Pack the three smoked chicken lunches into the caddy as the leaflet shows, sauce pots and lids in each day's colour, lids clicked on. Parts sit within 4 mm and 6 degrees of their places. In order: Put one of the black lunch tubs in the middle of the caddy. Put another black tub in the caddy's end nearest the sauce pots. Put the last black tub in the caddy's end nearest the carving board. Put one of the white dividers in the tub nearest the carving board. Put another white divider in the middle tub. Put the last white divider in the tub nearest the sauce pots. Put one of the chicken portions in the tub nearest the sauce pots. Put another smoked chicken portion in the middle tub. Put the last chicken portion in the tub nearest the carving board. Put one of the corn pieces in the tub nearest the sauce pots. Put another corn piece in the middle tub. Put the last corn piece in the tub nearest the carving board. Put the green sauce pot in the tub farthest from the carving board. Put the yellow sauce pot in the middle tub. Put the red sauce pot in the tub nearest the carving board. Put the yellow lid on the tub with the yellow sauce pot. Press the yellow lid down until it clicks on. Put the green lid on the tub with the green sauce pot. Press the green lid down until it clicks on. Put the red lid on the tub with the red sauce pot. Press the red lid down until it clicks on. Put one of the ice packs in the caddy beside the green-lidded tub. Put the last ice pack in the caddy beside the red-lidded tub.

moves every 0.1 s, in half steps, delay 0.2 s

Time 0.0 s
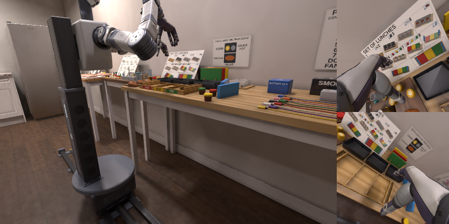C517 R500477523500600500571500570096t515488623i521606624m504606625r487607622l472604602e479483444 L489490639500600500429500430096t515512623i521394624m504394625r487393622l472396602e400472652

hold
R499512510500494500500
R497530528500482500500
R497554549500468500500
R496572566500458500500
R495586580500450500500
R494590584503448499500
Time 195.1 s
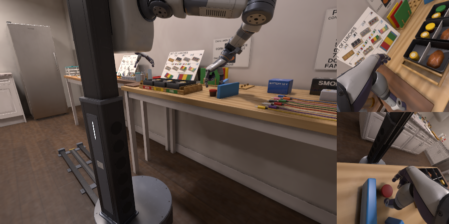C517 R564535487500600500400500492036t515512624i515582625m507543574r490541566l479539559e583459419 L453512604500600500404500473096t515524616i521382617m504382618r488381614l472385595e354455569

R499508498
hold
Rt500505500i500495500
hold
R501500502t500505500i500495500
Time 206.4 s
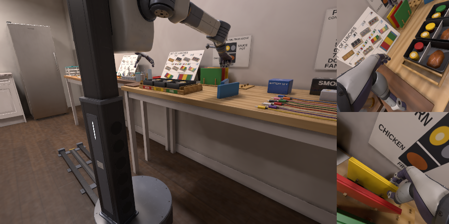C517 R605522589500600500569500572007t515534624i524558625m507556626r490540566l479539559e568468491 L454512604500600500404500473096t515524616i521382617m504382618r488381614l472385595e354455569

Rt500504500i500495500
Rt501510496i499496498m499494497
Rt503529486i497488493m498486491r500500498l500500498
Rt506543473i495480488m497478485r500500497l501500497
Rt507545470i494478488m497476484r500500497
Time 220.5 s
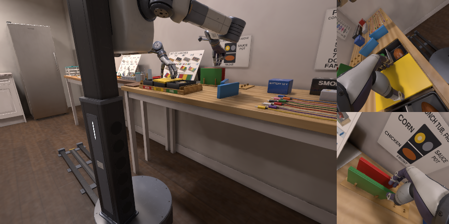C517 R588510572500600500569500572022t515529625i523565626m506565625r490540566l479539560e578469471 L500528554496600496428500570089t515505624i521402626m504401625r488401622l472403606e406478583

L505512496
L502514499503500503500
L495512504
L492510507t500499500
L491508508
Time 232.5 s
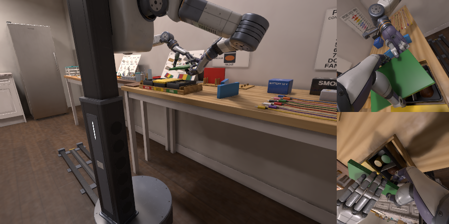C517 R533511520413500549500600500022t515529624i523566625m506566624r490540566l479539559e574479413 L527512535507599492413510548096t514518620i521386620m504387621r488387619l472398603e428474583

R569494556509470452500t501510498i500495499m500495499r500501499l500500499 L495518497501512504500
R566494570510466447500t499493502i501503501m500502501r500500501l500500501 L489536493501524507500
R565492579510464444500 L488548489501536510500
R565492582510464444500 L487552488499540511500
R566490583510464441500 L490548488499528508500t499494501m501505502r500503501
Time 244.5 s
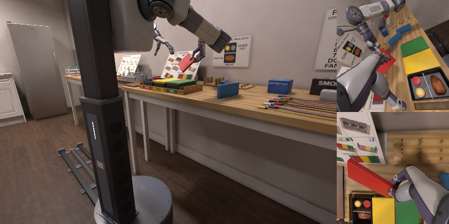C517 R541503578421560512561575527000t515539624i524551625m506552624r490542556l478542551e567478485 L493490590499600491413503549096t515524616i521382617m504381618r488381614l472386595e397459588

R385530488490536556500
R383530490490536556500
R385530488490536556500
R399522489491530548500
R421518491493524538500
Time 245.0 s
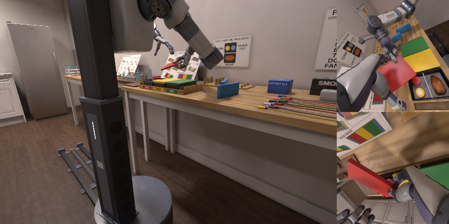C517 R511509576409519536523597506000t515539624i524551625m506552624r490542556l478542551e557498478 L493490590499600491413503549096t515524616i521382617m504381618r488381614l472386595e397459588

R454510495497514524500
R482506497
hold
hold
L500524500500500497500
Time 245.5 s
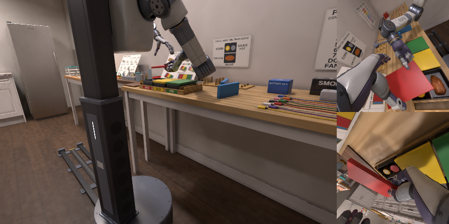C517 R497511575413500549500600500000t515539624i524551625m506552624r490542556l478542551e547510472 L493490590499600491413503549096t515524616i521382617m504381618r488381614l472386595e397459588

L500550500500500494500e490518495
L500568503499500493500
L500568503499500493500
L501562502
L502550499500500497500
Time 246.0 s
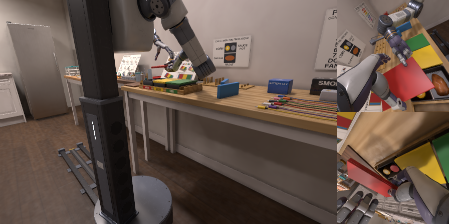C517 R497511575413500549500600500000t515539624i524551625m506552624r490542556l478542551e547510472 L493500590502600490413507549096t515524616i521382617m504381618r488381614l472386595e395462587

L502540499
L500532497
L500518497
L502508499
hold
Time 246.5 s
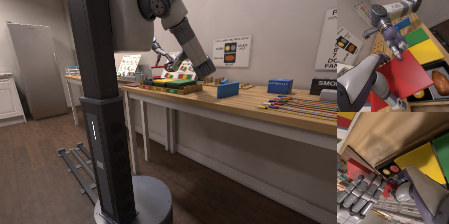C517 R497511575413500549500600500000t515539624i524551625m506552624r490542556l478542551e547510472 L493512590504599490413508549096t515524616i521382617m504381618r488381614l472386595e394469586

L500500500t500498501i500504503m500505503r500503503l500505504
Lt500495503
Li500505503m500505503r500504503l500505504
Li500502501m500505503r500506503l500508505
Lt500502499i500501500m500505503r500506503
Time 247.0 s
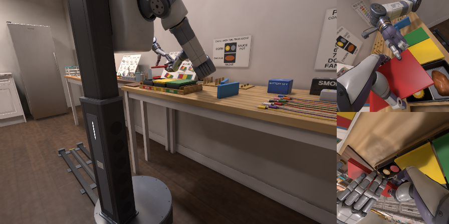C517 R497511575413500549500600500000t515539624i524551625m506552624r490542556l478542551e547510472 L493512590504599490413508549096t515522617i521385619m504386621r488384616l472391599e395469585

Lt500499500i500503501m500500499r500505503l500501500
Rt507546469m498481488r500501500 Lt500494502i500505502m500500499r500499500
R500500500 Lt499488504i500506503m500500499r500501500
Lm500503501
Li500508503m500505501r500503501l500500501
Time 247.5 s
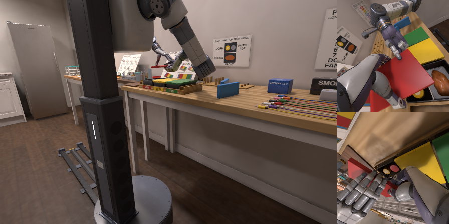C517 R497511575413500549500600500000t515539624i524551626m506552624r490542556l478542551e547510472 L493512590504599490413508549096t515520618i521386619m504387621r488387619l472395601e394469585

Lt500494502i500510504
hold
hold
Rt503526488i496487494m499490494
Rt499500500i500499500m500499500 Li500508503
Rt500498500i500502500m500502500
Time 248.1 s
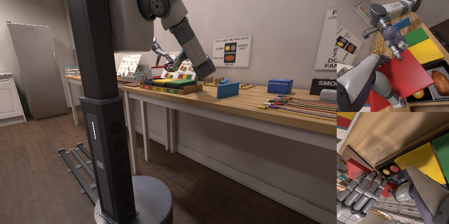C517 R497511575413500549500600500000t515539624i524551626m506552624r490543556l478542551e547510472 L493512590504599490413508549096t515519619i521386620m504387621r488387619l472395602e394469585

Rt500496500i501504500m500504500
Rt500491499i500512499m500511500r500499502l500499501
Rt500486500i501519499m500517500r500499504l500500503
Rt500491500i500514499l500499503 Lt498493502
Ri500506500m500506500r500499506l501498506
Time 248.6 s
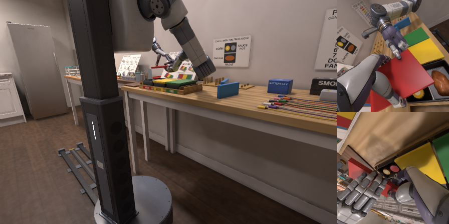C517 R497511575413500549500600500008t514534624i524557626m507557624r490542556l478542551e547510472 L493512590504599490413508549096t516519619i521386620m504387621r488387619l472395602e394469585

Ri500499501m500500501r500499505
Rr500499505l500500503
Rr500500502l500500502
Rr500500502
hold
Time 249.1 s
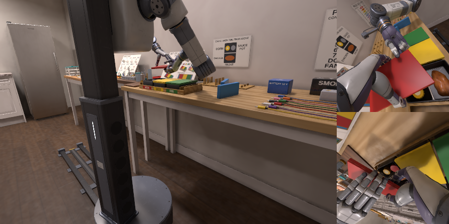C517 R497511575413500549500600500029t515525624i524569626m507569625r490540565l478540558e547510472 L493512590504599490413508549096t516519619i521386620m504387621r488387619l472395602e394469585

Lt497493502m500505502r501502501
hold
R513500491t500497501i500503500m500503500
R537502476
R558502460505494493500t501498500 L491508489500506500500
R568502450513482484500 L474520472501514502500
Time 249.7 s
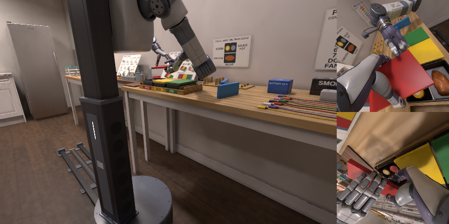C517 R499511574413500549500600500032t514523625i524570626m507570625r490541566l478539559e547510471 L493512590504599490413508549096t514519619i521386620m504387622r488387619l472395602e394469585

R568504444519470473500 L454538455501526504500
R565504441525462465500 L436550441502538509500e472506492
R561504439528456462500 L439556444499536508500
R562506437530454464500 L455550460500520506500t499494502i499508503m501505501r500503501
R563508435531454463500 L475536477
